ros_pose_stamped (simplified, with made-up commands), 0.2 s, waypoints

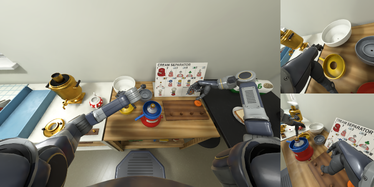R 471 -343 233, -30 49 -82, 86 52 0, 32, tips 15 14 124, 15 79 125, 6 44 74, -10 40 66, -21 39 60. L 494 91 120, 3 -5 -100, -72 -69 2, 96, tips 15 36 107, 21 -129 107, 4 -130 108, -13 -131 104, -31 -125 84. Base. Head 0 52. Camera 109 -2 713, 61 0 -79, 0 -100 0
right_pose: {position: {x: 0.4708, y: -0.3428, z: 0.2330}, orientation: {x: -0.469, y: -0.831, z: -0.146, w: 0.263}}
right_gripper: {position: 0.0323}
right_thumb: {thumb_x: 0.0147, thumb_y: 0.0140, thumb_z: 0.1240}
right_index: {index_x: 0.0149, index_y: 0.0790, index_z: 0.1251}
right_middle: {middle_x: 0.0060, middle_y: 0.0437, middle_z: 0.0740}
right_ring: {ring_x: -0.0097, ring_y: 0.0404, ring_z: 0.0659}
right_little: {little_x: -0.0214, little_y: 0.0388, little_z: 0.0597}
left_pose: {position: {x: 0.4938, y: 0.0908, z: 0.1200}, orientation: {x: 0.919, y: -0.392, z: 0.023, w: 0.020}}
left_gripper: {position: 0.0960}
left_thumb: {thumb_x: 0.0153, thumb_y: 0.0359, thumb_z: 0.1065}
left_index: {index_x: 0.0209, index_y: -0.1293, index_z: 0.1072}
left_middle: {middle_x: 0.0044, middle_y: -0.1303, middle_z: 0.1083}
left_ring: {ring_x: -0.0126, ring_y: -0.1306, ring_z: 0.1045}
left_little: {little_x: -0.0306, little_y: -0.1247, little_z: 0.0838}
base: {forward: 0.0000, left: 0.0000, turn_left: 0.000}
head: {pan: -0.001, tilt: 0.909}

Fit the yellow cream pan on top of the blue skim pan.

right_pose: {position: {x: 0.4706, y: -0.3426, z: 0.2329}, orientation: {x: -0.469, y: -0.831, z: -0.146, w: 0.263}}
right_gripper: {position: 0.0321}
right_thumb: {thumb_x: 0.0148, thumb_y: 0.0141, thumb_z: 0.1240}
right_middle: {middle_x: 0.0061, middle_y: 0.0437, middle_z: 0.0741}
right_ring: {ring_x: -0.0098, ring_y: 0.0406, ring_z: 0.0657}
right_little: {little_x: -0.0210, little_y: 0.0393, little_z: 0.0594}
left_pose: {position: {x: 0.5008, y: 0.1065, z: 0.0840}, orientation: {x: 0.928, y: -0.372, z: 0.003, w: 0.005}}
left_thumb: {thumb_x: 0.0151, thumb_y: 0.0358, thumb_z: 0.1065}
left_index: {index_x: 0.0208, index_y: -0.1293, index_z: 0.1072}
left_ring: {ring_x: -0.0127, ring_y: -0.1308, ring_z: 0.1044}
left_little: {little_x: -0.0302, little_y: -0.1250, little_z: 0.0834}
base: {forward: -0.0001, left: -0.0002, turn_left: 0.000}
head: {pan: 0.002, tilt: 0.908}
